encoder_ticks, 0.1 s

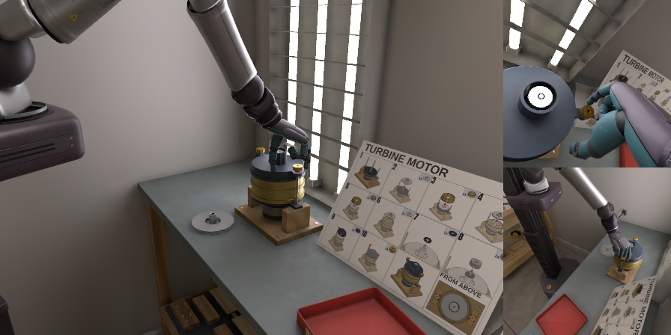R joints 43 61 30 92 69 -29 -74, 601 -237 207, 0 0 -100, 78 -63 0, 49, tips 15 3 124, 15 90 125, 6 44 74, -10 40 66, -21 39 60. Torso joints 902. Base. Camera -192 -754 572, 72 59 -37, 63 -78 -1
2541,2742,2387,3097,2828,1719,1211,49,15,3,124,15,90,125,6,44,74,-10,40,66,-21,39,60,902,0,0,2048

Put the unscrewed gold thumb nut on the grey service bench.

2538,2757,2382,3076,2831,1725,1201,34,16,14,111,16,79,109,6,43,74,-10,41,66,-21,39,60,901,0,0,2048
